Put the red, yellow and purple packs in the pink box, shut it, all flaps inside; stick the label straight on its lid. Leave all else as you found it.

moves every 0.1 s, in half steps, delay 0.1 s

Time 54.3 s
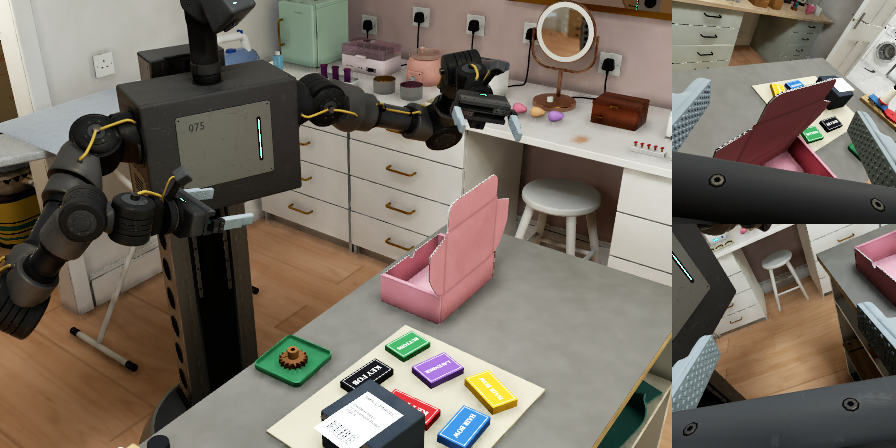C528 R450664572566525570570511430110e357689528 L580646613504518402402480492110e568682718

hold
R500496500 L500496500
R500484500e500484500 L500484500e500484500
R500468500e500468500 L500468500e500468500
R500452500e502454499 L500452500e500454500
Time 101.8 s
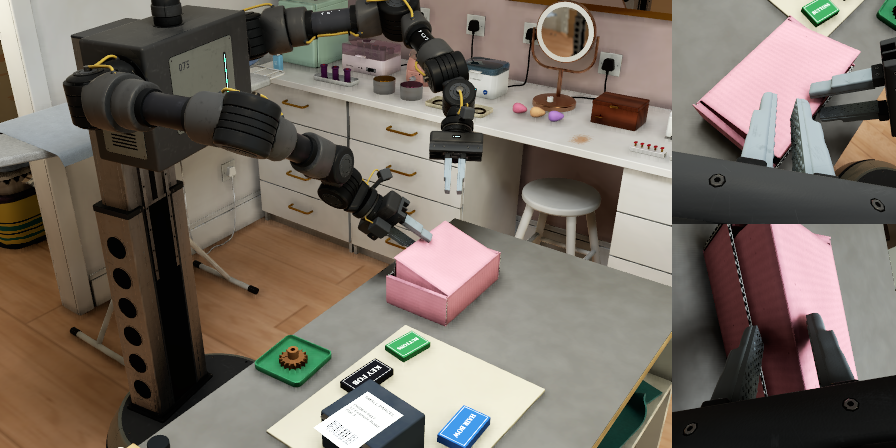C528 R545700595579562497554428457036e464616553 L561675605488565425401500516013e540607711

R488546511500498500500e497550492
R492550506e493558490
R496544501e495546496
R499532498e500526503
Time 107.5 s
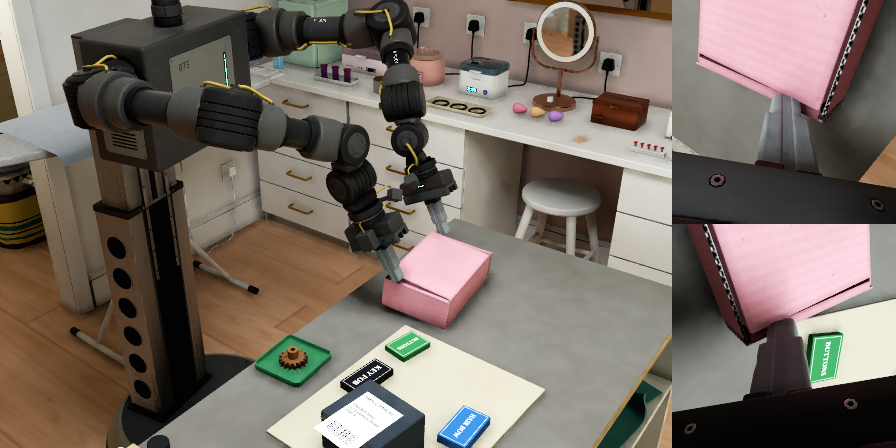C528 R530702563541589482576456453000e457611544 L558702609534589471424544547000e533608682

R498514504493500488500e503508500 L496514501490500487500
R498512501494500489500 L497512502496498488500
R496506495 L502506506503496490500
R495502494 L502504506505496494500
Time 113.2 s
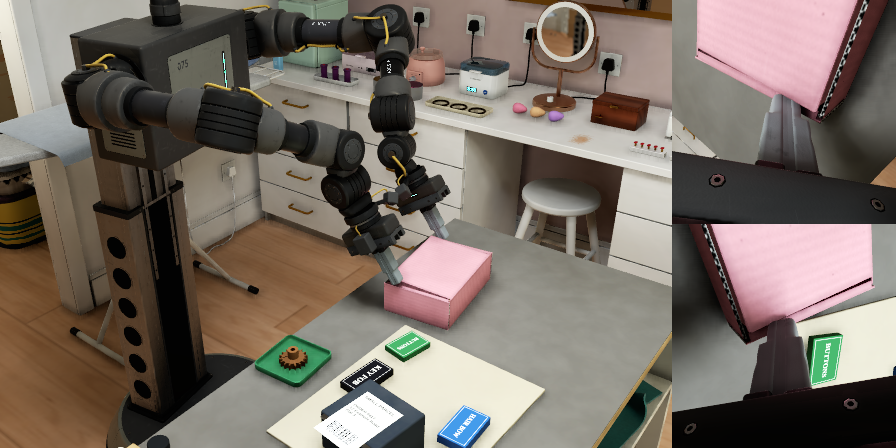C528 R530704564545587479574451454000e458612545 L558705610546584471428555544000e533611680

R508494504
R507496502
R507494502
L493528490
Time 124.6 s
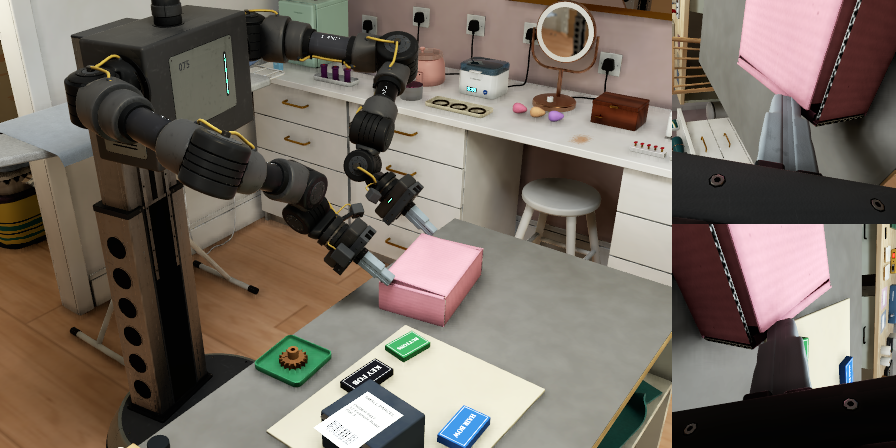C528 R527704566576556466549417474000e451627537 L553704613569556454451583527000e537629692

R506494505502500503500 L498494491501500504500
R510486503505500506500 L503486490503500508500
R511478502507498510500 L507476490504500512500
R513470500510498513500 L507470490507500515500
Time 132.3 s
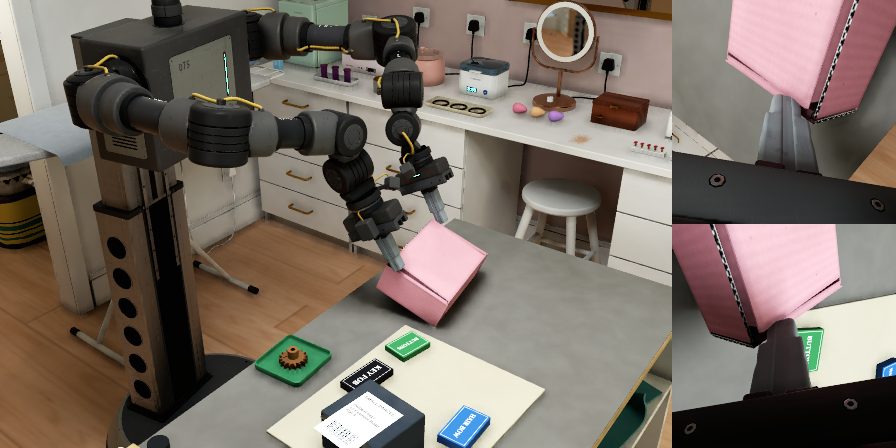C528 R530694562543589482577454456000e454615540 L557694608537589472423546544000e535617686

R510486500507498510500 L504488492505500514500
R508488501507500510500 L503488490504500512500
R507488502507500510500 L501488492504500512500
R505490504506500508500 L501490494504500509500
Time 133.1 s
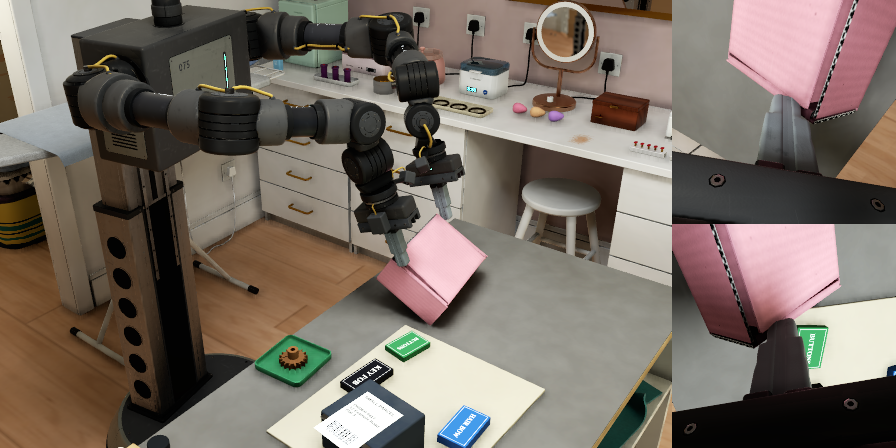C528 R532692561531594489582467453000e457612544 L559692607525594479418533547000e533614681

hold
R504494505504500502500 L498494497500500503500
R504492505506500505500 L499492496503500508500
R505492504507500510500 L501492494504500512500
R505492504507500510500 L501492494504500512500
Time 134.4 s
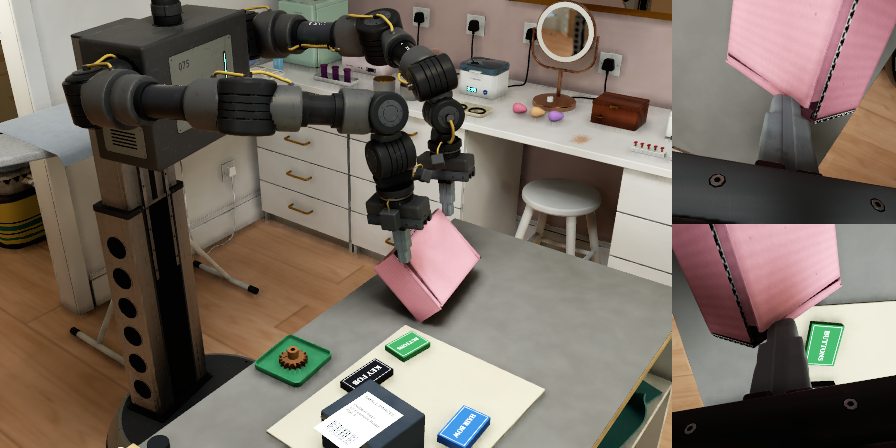C528 R533689561513599500586489451000e464608555 L559689607507599489413512549000e526610668

L498494494
R502496503
hold
hold
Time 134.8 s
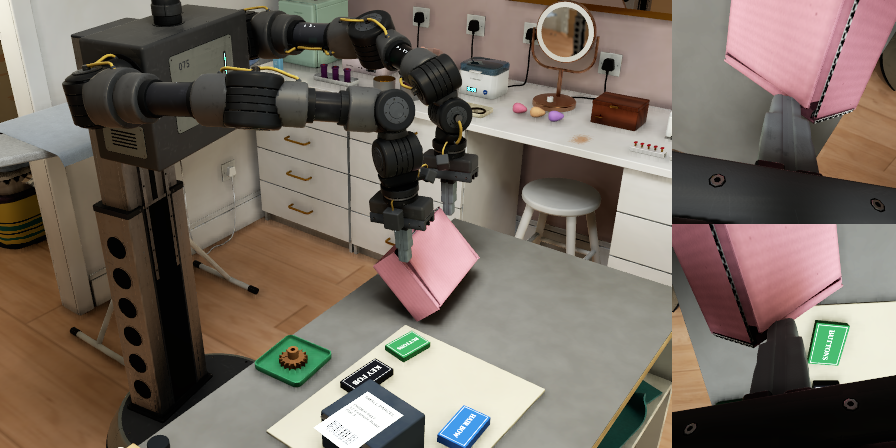C528 R533689561509600502586493450000e466608559 L559689607503600492413506549000e522609662

hold
R505498504503500500500 L501498494
R507498502 L502498493
R510498500 L504500492e489498488
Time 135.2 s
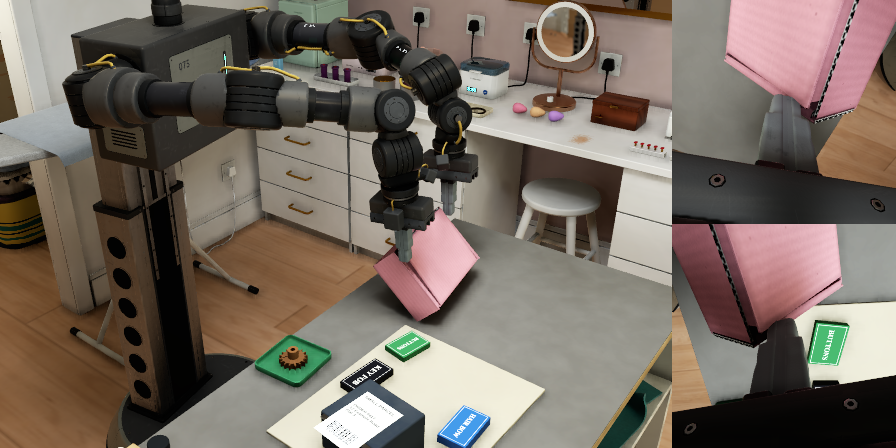C528 R533689561509600502586494450000e467608559 L560689607503600492413506549000e522610662

R510498500501498502500 L506500491500502503500e488498481
R512498499 L507498490e482506473
R513498500 L510498490500500503500e480512470
R512498499503500500500 L508500491e478514474
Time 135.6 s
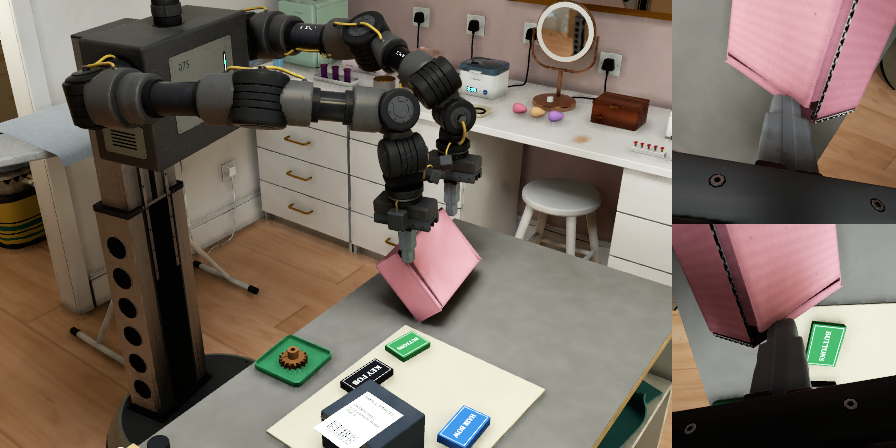C528 R535689560507600502587495451000e469609564 L561689606502600492413505550000e519610658

R510496500 L506498491e481516475
R508496501 L504498492498500501500e488510484
R505498504 Le496506491
hold
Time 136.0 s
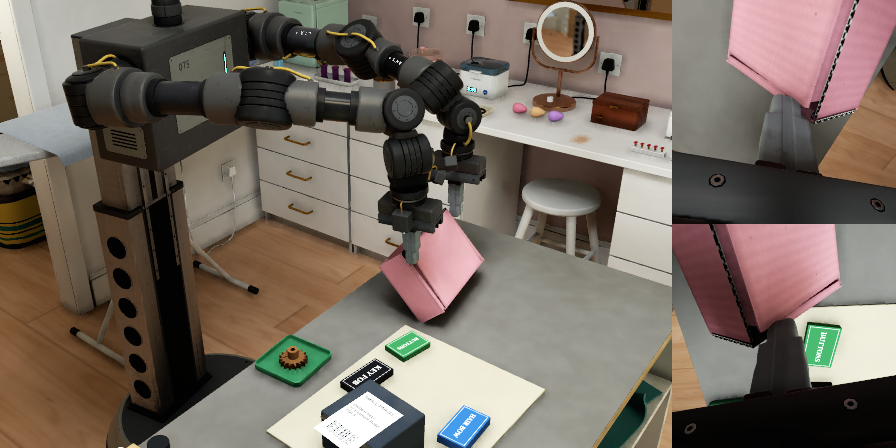C528 R536689559507600503587496450000e471610568 L563689605501600493413504549000e516613654

hold
R499500506500500497500 L493504500499500498500
R494500509498500494500 L488502501496500495500
R490500510496500491500 L486504505494500492500
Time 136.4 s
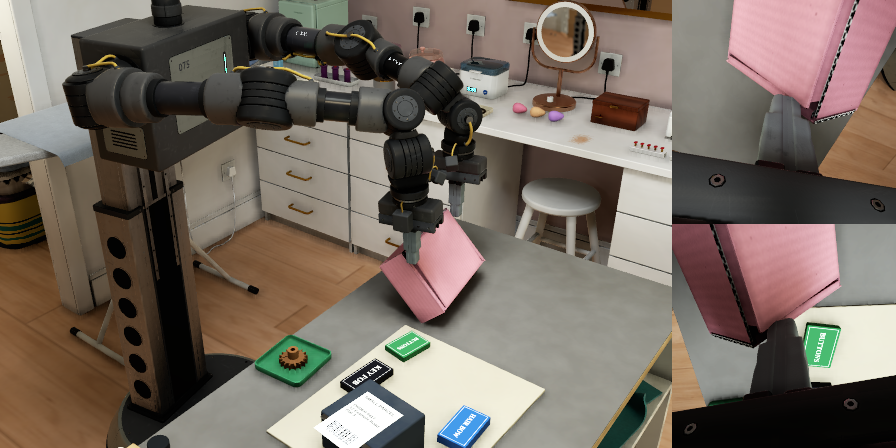C528 R536689559507600503587495451000e471610567 L563689605501600493413505549000e516612654

R491500512496500488500 L487502503493500490500
R491500512495500486500 L485502504492500489500
R490500513495500486500 L484500502492500489500
R488500511495500486500 L482502503489500488500
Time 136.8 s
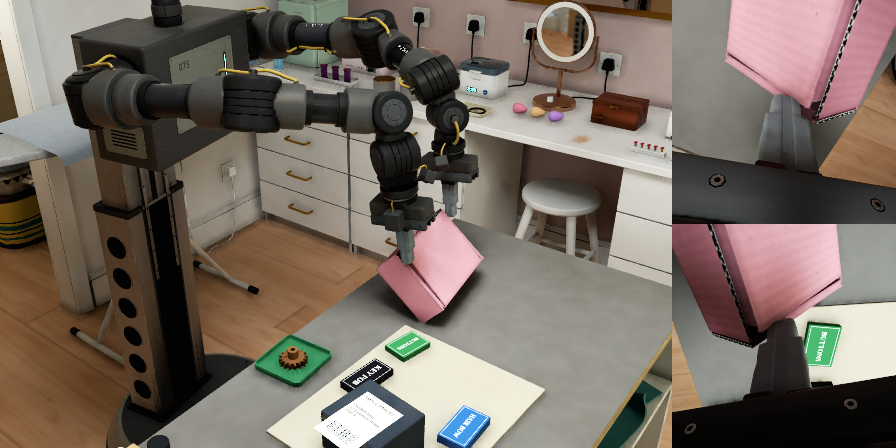C528 R534690560514599498586487451000e465608556 L560690607508599489414512549000e525609666

R487500513496500485500 L482502503489500488500
R488502514496500485500 L484502505492500489500
R488502514495500486500 L484502505492502489500
R488504511495498486500 L482504503492502489500
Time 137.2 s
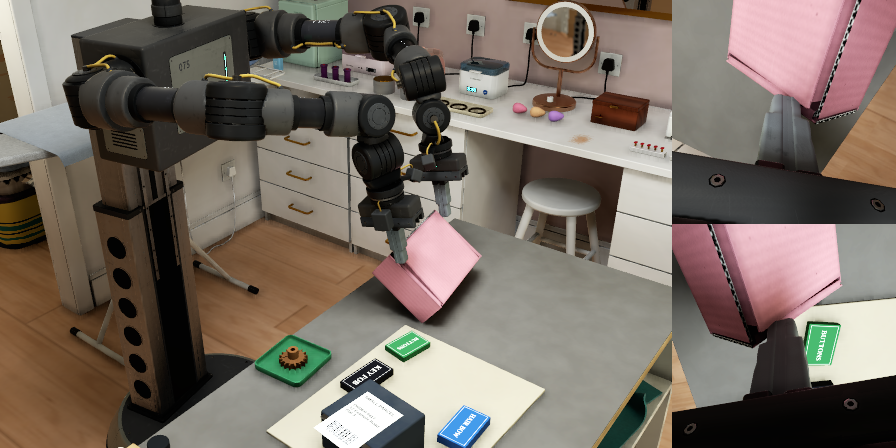C528 R531690562522597494584477451000e459608548 L558690608517597484415523548000e531609676

R490504513495498486500 L482506503492500489500
R488504511495500486500 L482506503492500489500
R490504513495500486500 L484506505492500489500
R490506513495500486500 L485506504490500490500
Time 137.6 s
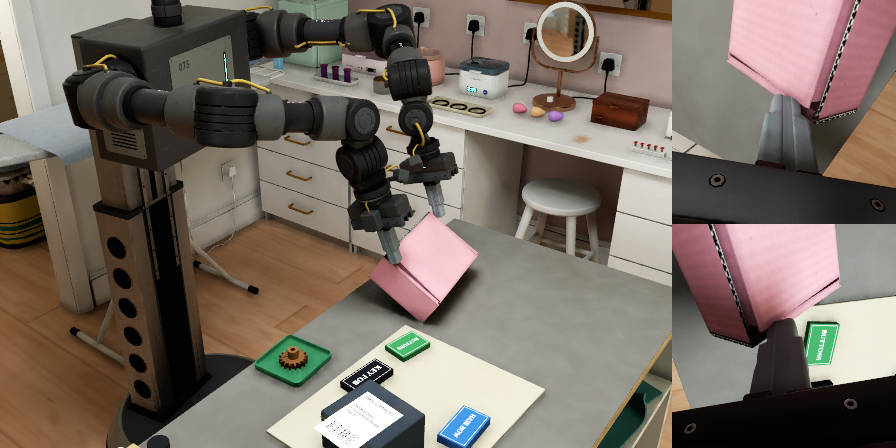C528 R528692563530595489582468453000e456609543 L555692610525595479418532547000e533610682

R490506513495500486500 L485506504490500490500
R488506511495500486500e487500487 L485506504492500489500
R488508511496498488500 L484508502492502489500
R488508511495498486500 L484508502492502489500
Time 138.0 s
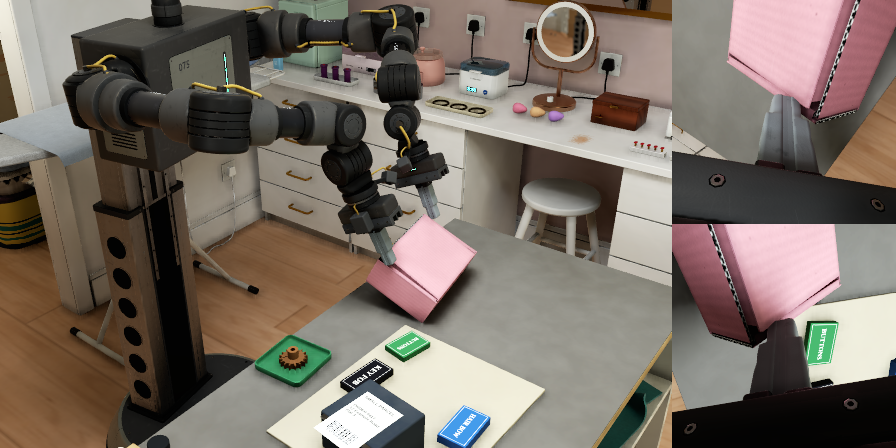C528 R526693565538591484579459455000e454610541 L552693611533591474421541545000e535611686

R490508513495500486500 L485508504492500489500
R490508513495500486500 L485508504492500489500
R490508513495500486500 L485510504492500489500
R491508512495498486500 L485510504492500489500
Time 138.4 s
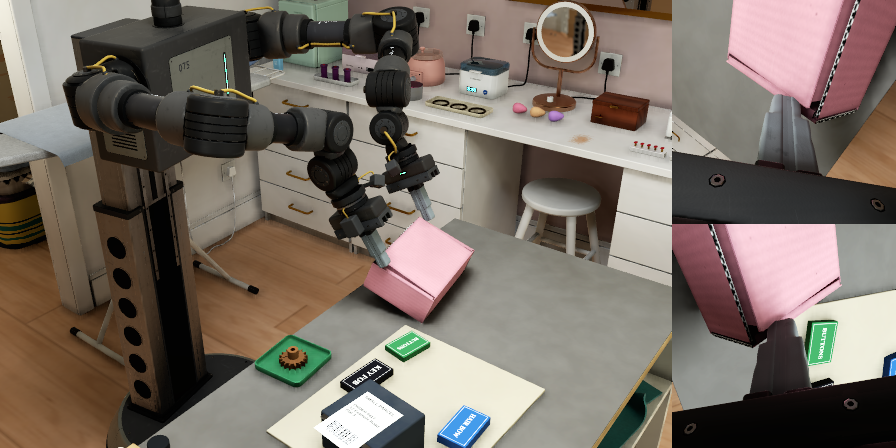C528 R523695566546587480575450457000e453611539 L550695612540587470425550543000e536613689

R491508512495498486500 L485508504492500489500
R490508510495500486500 L486508501492500489500
R491508512496500488500 L487508503492502489500
L490506500
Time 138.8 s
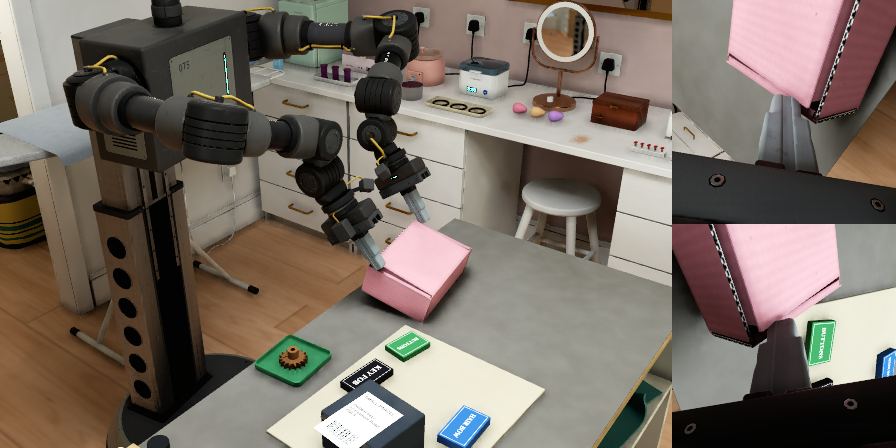C528 R521697567553581476571442460000e452614538 L548697614547581466429558540000e536615689

hold
R501498504500500497500
hold
hold
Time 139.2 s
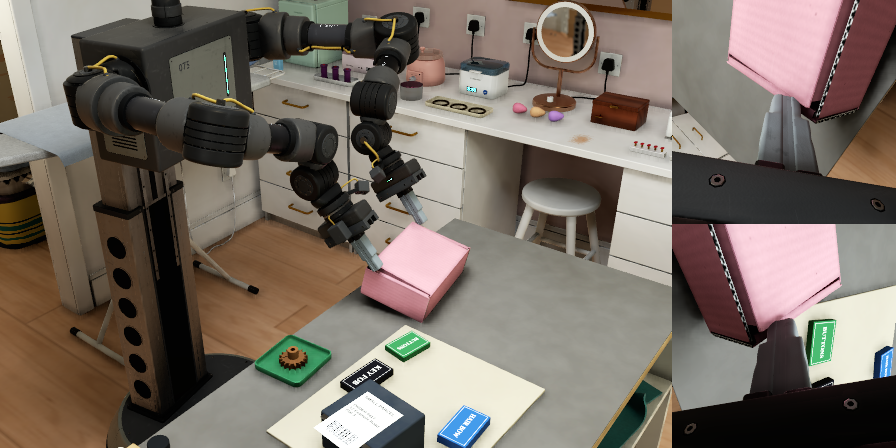C528 R520698568555579475569439461000e452615539 L547698614550579464431561540000e537617690

R504498505502498499500
hold
hold
hold
R500500507499500496500 L496502498496500498500
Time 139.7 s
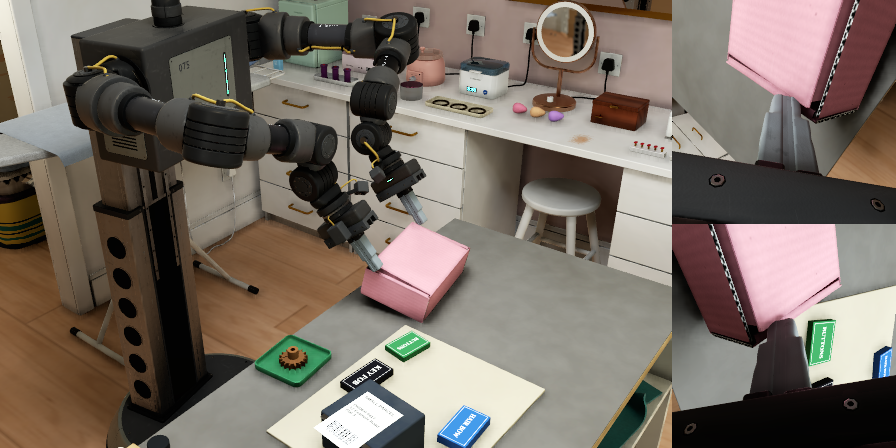C528 R520698568556579475569439461000e452615538 L547698614550579464431561540000e537617690

R499504508498500491500 L494504499495500494500
R499506508497500490500 L496508498493502490500
R500508507496502488500 L499508496493504490500
R505508506496502488500 L505510496493504490500
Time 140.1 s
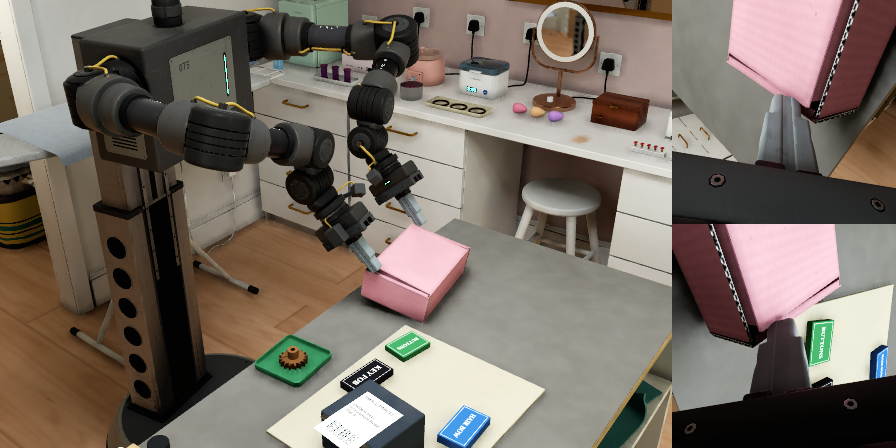C528 R520699568559576472566435462000e453616539 L547699615553576462434565538000e537618690

R509508508496502488500 L509510496493504490500
R513506507496504491500 L512508493493504490500
R515506506496504491500 L517506492492506493500
R516506505497504492500 L520506490494506495500
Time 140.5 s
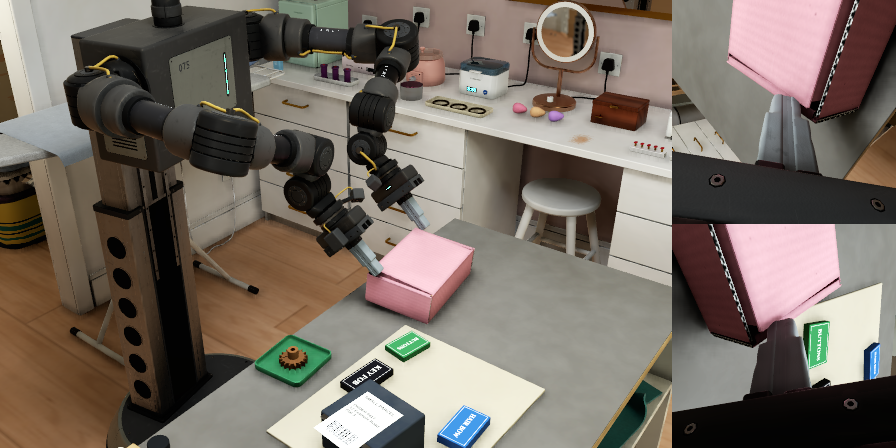C528 R521701569563571468560429463000e455620541 L549701614557570458440571537000e537621692

R516506505497504492500 L523506490494506495500
R518504504498506494500 L522506489496506495500
R521502504498506494500 L523504490496508495500
R521502504498504494500 L524502489495508496500
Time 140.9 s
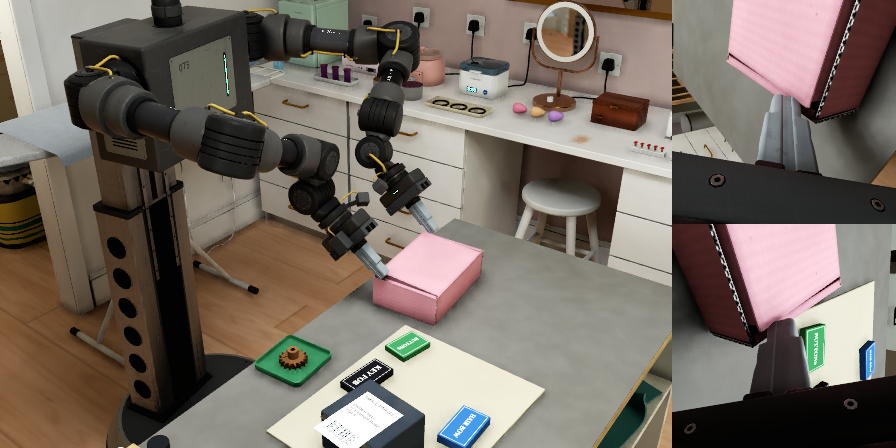C528 R524703568565567463556426463000e457622544 L554703613558567454444574537000e538623695

R521502504498504494500 L523502490495508496500
R518502504499504496500 L520502490496506498500
R516500505499504496500 L518502491496506498500
R514500505499504496500 L514502492496504498500
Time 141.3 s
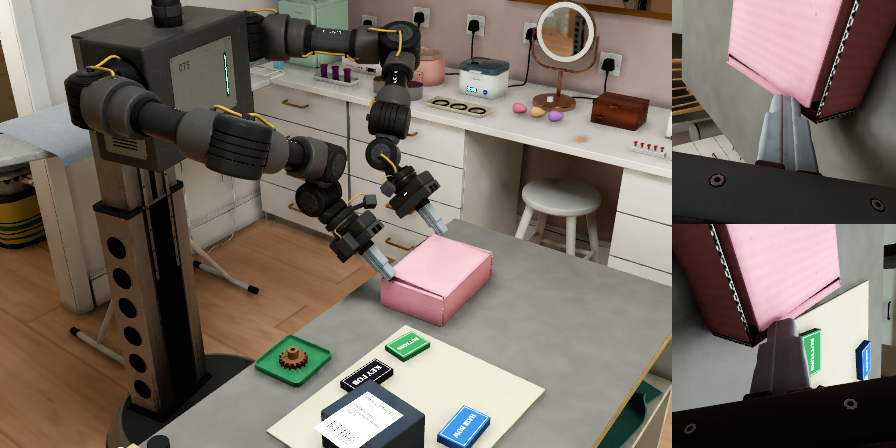C528 R527704568565565460553424463000e460624547 L559704612558565450447576538000e539624699

R511502504498502494500 L510502493496504495500
R506504505498500494500 L504504495
L500504497496502498500
R497500500500500497500 L502502503
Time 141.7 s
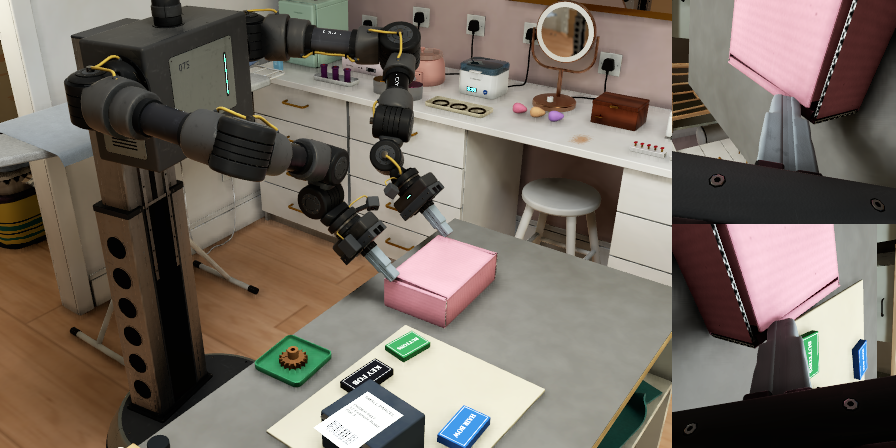C528 R529704568566562458550421463000e461626549 L561704611559562449450578538000e539625700

R492496493 L506496508
R490484487 L510486513
R492474486 L510474513
R494478492 L506478508
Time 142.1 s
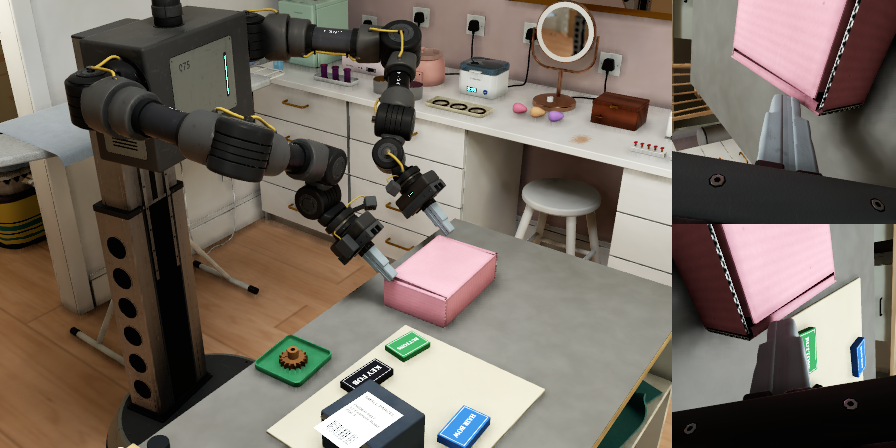C528 R528703567567561458549421463000e460625548 L562703613559562447450579537000e540625702

hold
hold
hold
R511498514505504496500 L501482504491498522500
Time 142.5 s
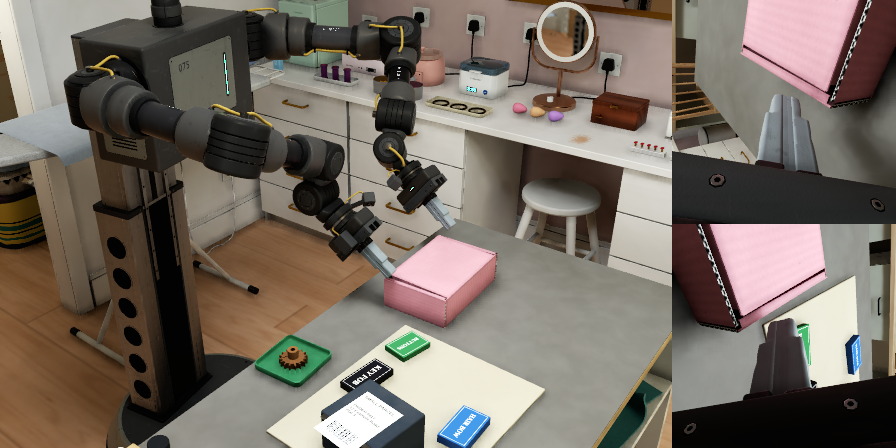C528 R527701566567561458549421463000e459623547 L563701614559562447450579537000e540623704

R522496529510508493500 L498460507482496546500
R529494538512510489500 L499444506478494560500
R532494539512510489500 L498446501479494564517
R532494539512510489500 L497450487479494564500
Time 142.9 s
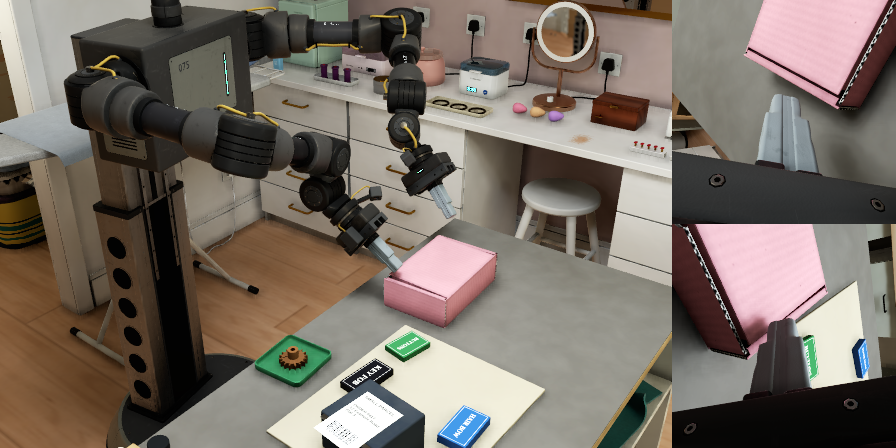C528 R531700572568560458543421456000e462625550 L562693614540570441428564527000e541619712

R532498539513510490500 L499450473479496561532
R534502542514510489500 L496450462479496561500
R537506545515510486500 L498448458479494561519
R536508551515512486500 L497448457479494561500
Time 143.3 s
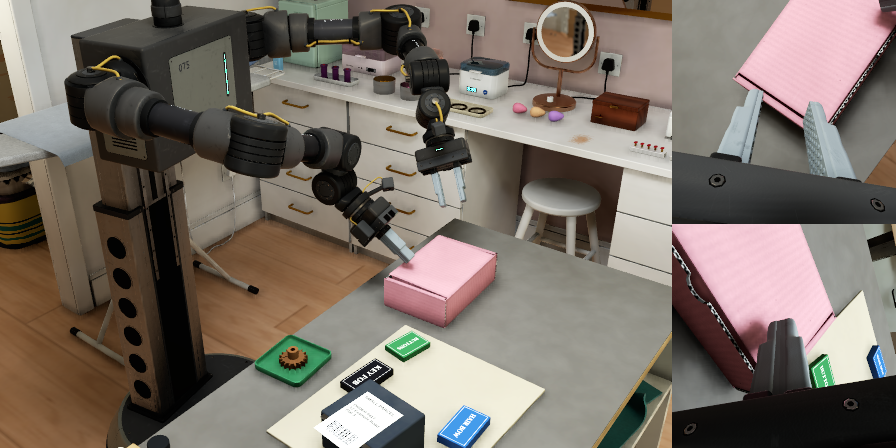C528 R538700579569559459534423446000e466628557 L562683609512572432406531517040e541617716

R534510547515512486500 L497450460478496557500
R525512533511508492500 L498468474486498538500
R513516517
R502514506
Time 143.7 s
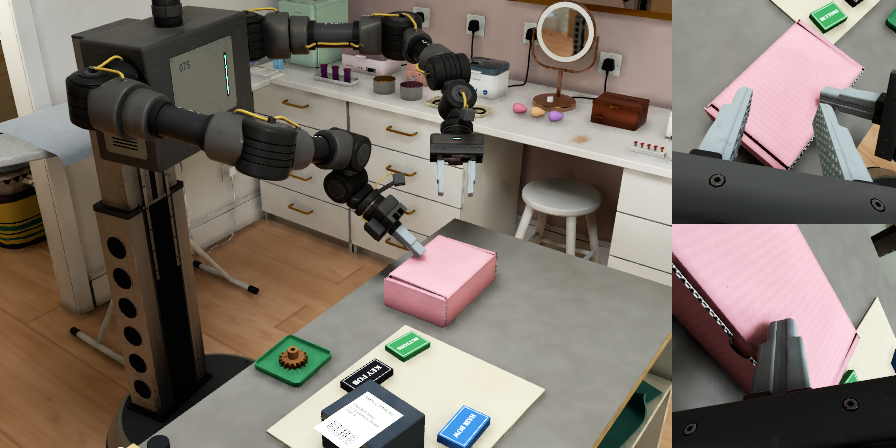C528 R544702588571558459524426437000e469632565 L562675603491565424401500512049e541620712

R498514501 L497500500
R498512501
R500512500
hold
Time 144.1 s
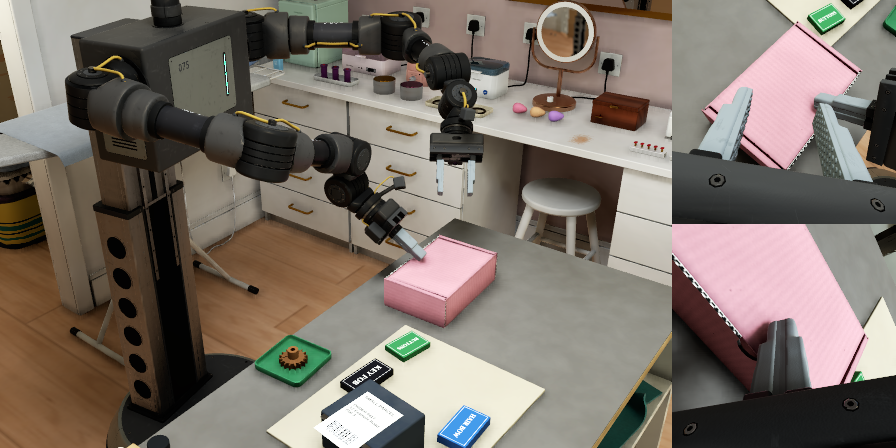C528 R544704588571557459524426437000e470634566 L562675602491565424401500512049e541620712

hold
R500504500500500500500
hold
hold
R499458498
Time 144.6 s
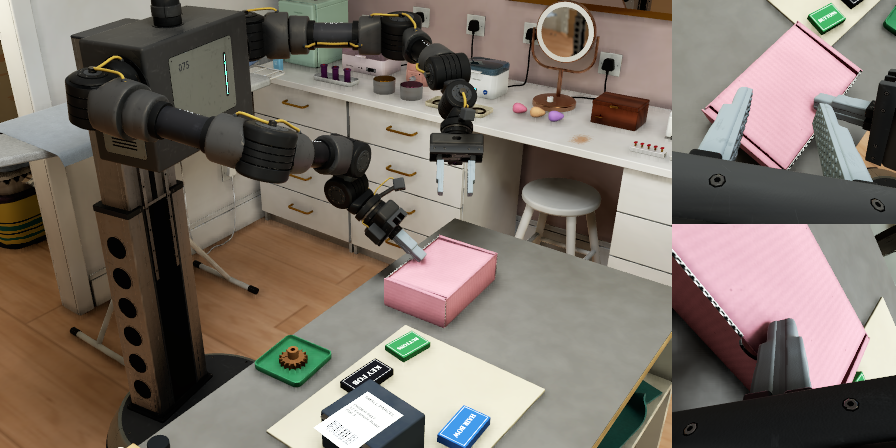C528 R544705588571557459524425438000e470634566 L562675602491565424401500512049e541620712

R496418495503500500510
R490402477506504495506
R477424457513510490509e482448456
R463452425523518480500e460466425
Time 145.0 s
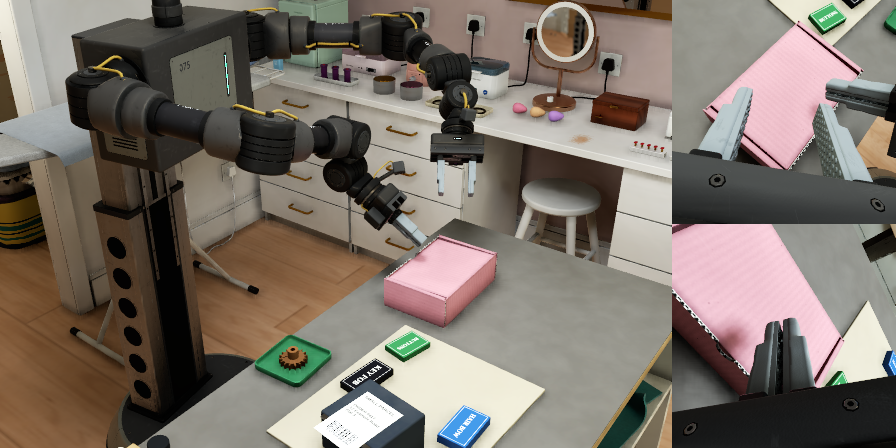C528 R544693587571557460523427436009e469628563 L562675603491565424401500512049e541620712

R451480399532526473513
R442498381538530471500
R438504376540530470507
R438502379539530468500
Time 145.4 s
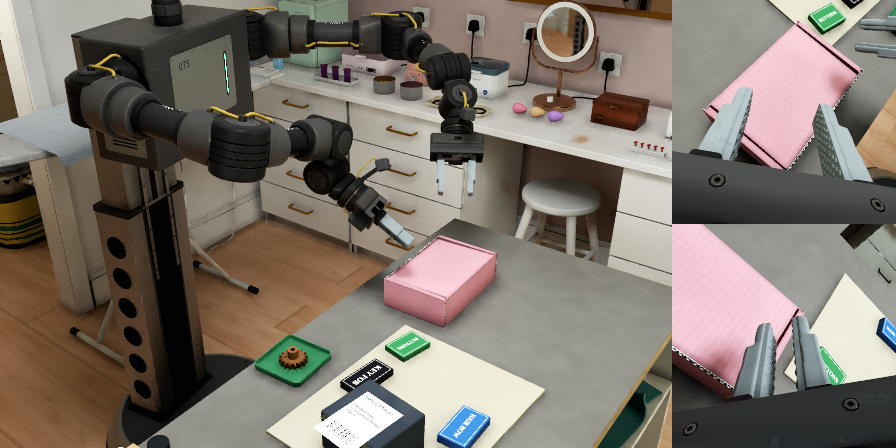C528 R535687569574554459500439421015e457625544 L562675603491565424401500512049e541620712

R436502380539530468506
R437502382539528468500
R439500380539528468506e371482423
R437502377539530468500e377486438
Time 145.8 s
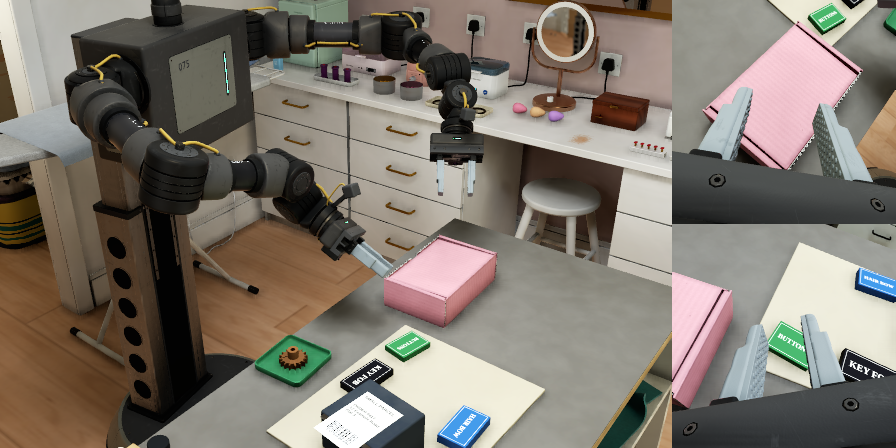C528 R522688545576549457472465411028e433627523 L562675602491565424401500512049e541620712

R438500379539528468507
R439502380539528468500
R438502379539528465506
R438502379539530465500e400516481
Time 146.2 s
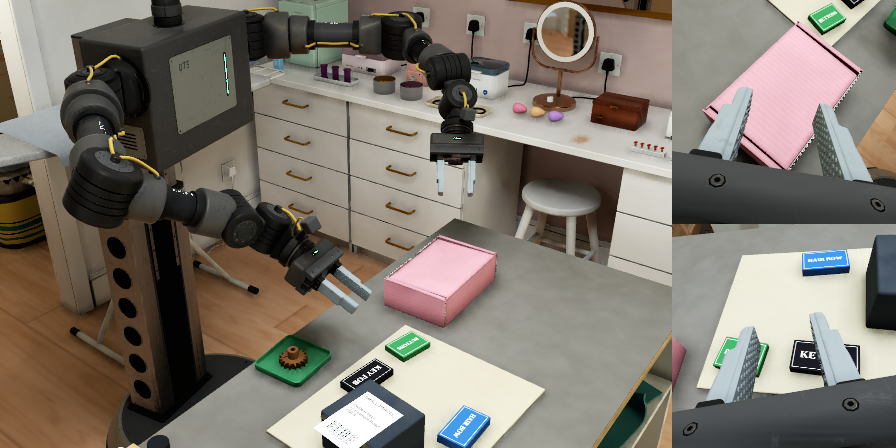C528 R510689520577544454450498414041e408626512 L562675602491565424401500512049e541620712

R437502377539530468507e407510488
R438502379537530469500e421506492
R438504379539530468506
R438502379539528468500
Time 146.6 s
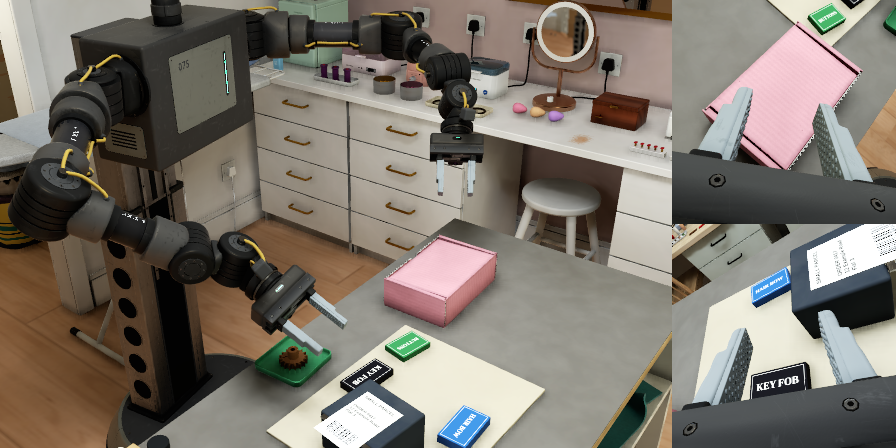C528 R497689496576540449436532430054e389628509 L562675602491565424401500512049e541620712

R441502386535526471500
R459502426523518480500
hold
hold
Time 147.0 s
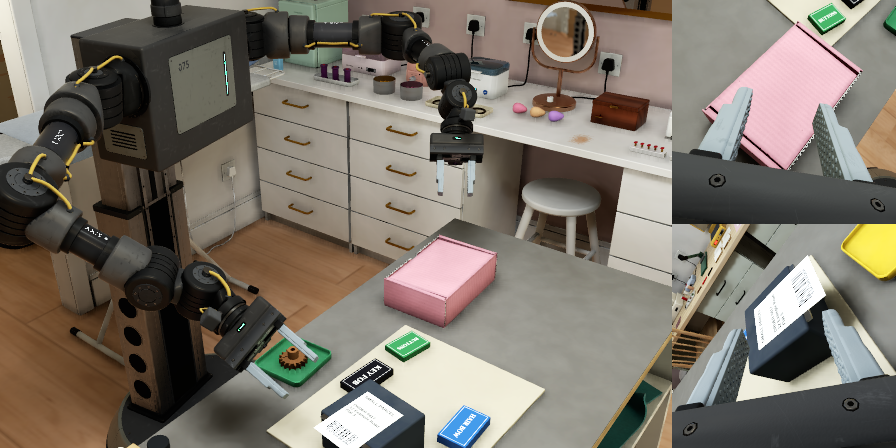C528 R486690475575537445435559452060e378630509 L562675602491565424401500512049e541620712

R502500503
hold
hold
hold
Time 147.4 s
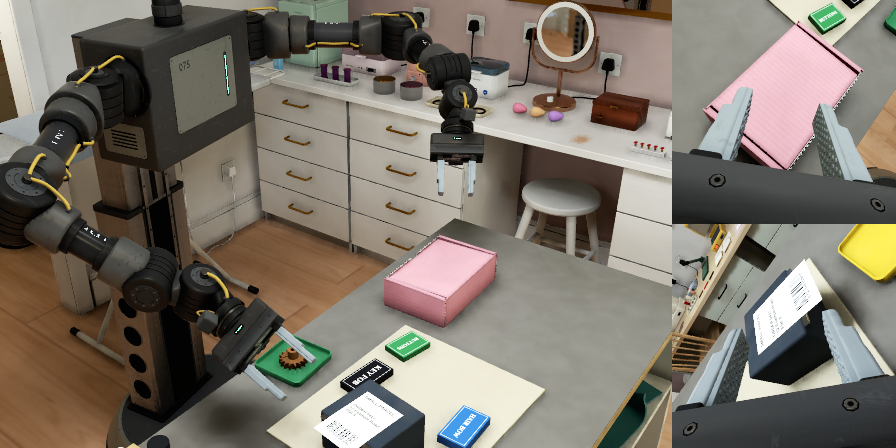C528 R486690474575537445435560453060e378630509 L562675603491565424401500512049e541620712

hold
R498498501
hold
hold
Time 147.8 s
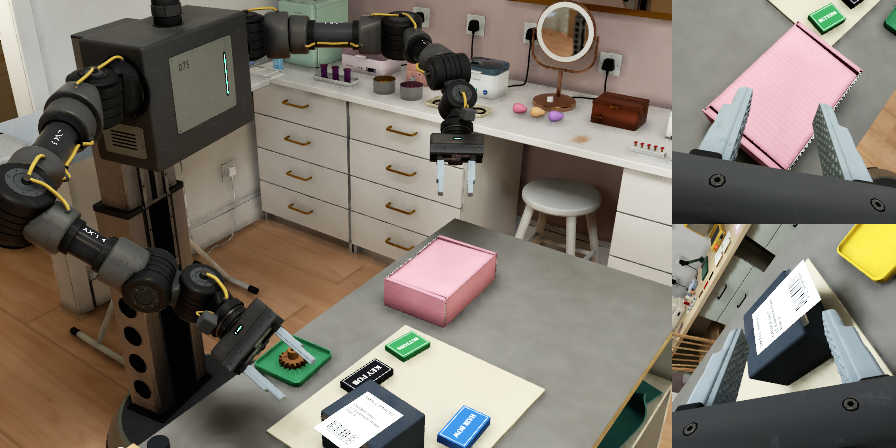C528 R486690474575537445435560453060e378630509 L562675602491565424401500512049e541620712

hold
R503512490517506477491
R507526482532512453481
R506536478541516441500e523554507
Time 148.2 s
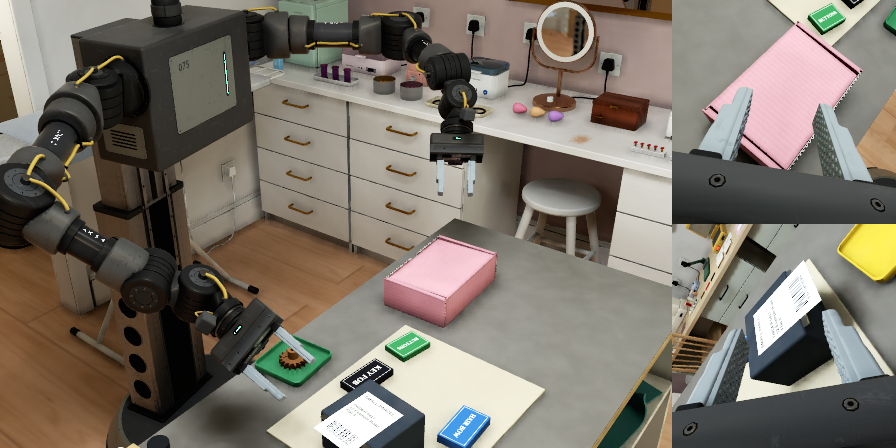C528 R486690474576535445438564456060e378631509 L562675602491565424401500512049e541620712

R503534478540516440486e526558511
R502532476540516437500e534566515
R502532476540514440494
R511528474533512447500
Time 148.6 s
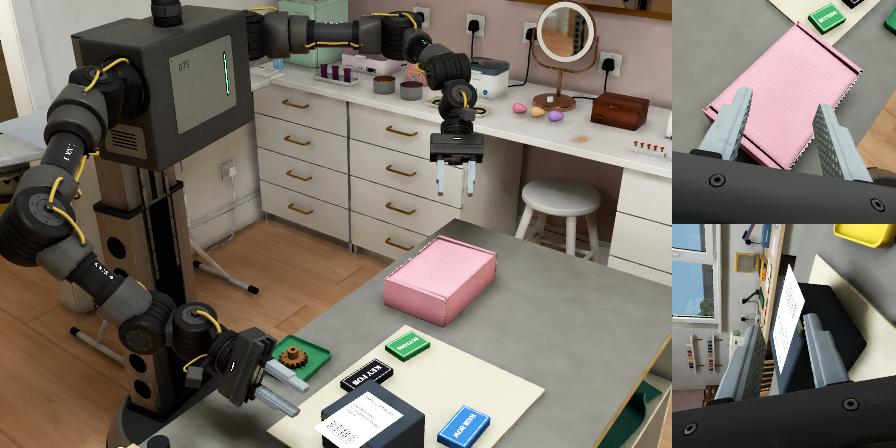C528 R487697469581518444468593484032e383643511 L562675602491565424401500512049e541620712

R518524471525510461500
R531514469513508477500
R540506467506504491500
R541502471
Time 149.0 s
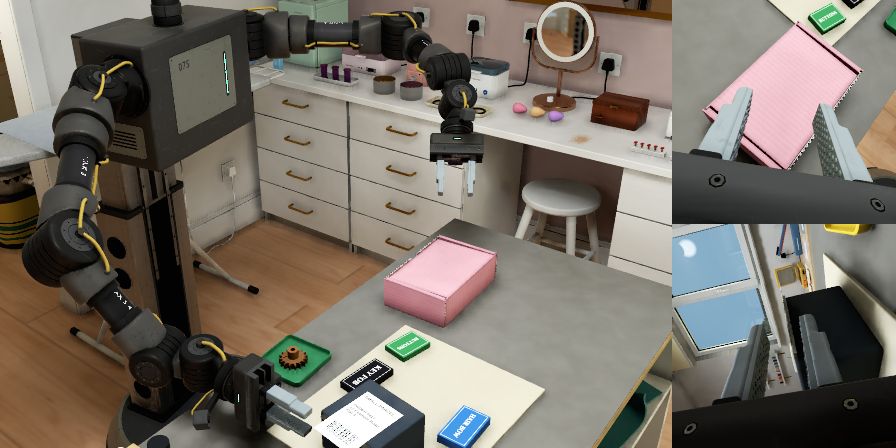C528 R490702463580506441495600503026e391654516 L562675602491565424401500512049e541620712

R532502476501500502474
R519500485
hold
hold
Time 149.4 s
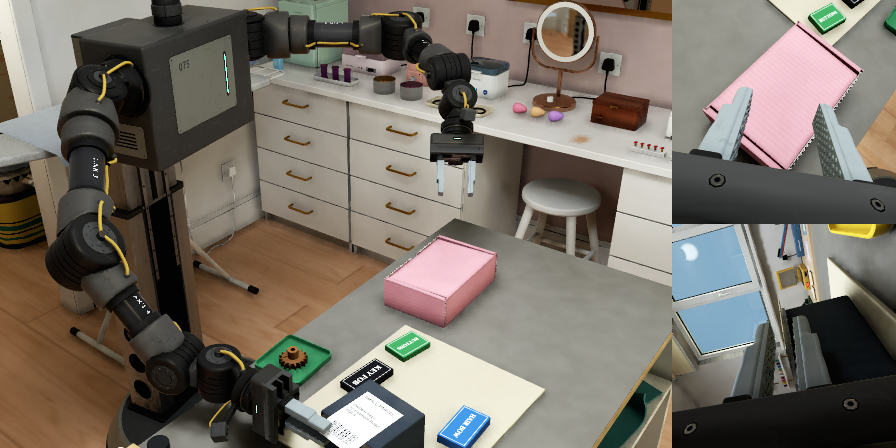C528 R497702458580506441496600504009e398657518 L562675602491565424401500512049e541620712

hold
hold
R491474492498500501500
R481448485
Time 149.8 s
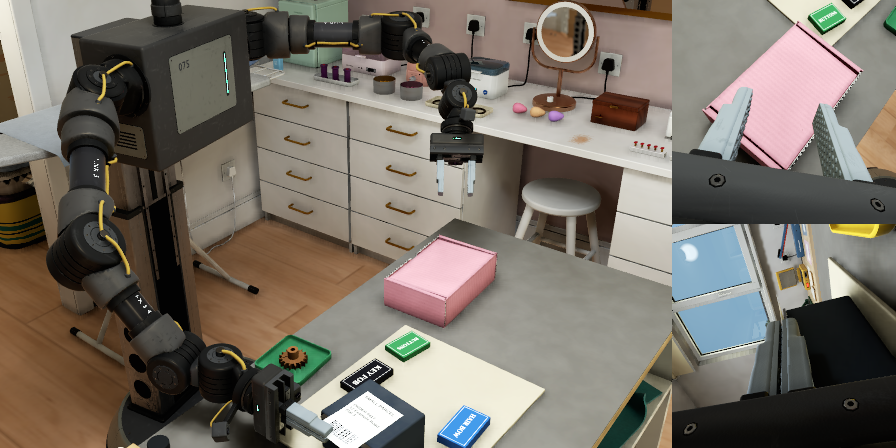C528 R497702458580506440496600504000e398657518 L562675602491565424401500512049e541620712

R474430479497502500500e463446475
R484436495
R506454531499498498500
R527478572500496500500
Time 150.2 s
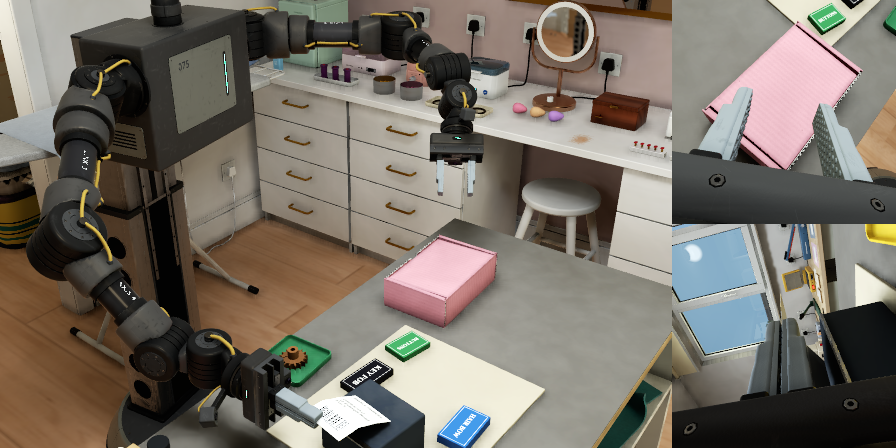C528 R493691456580505440496600503000e392648514 L561675602491565424401500512049e541620712

R543496603500494500500
R549500614500494500500
R553504618500494500500e536514508
R551502617500494500500e546516510
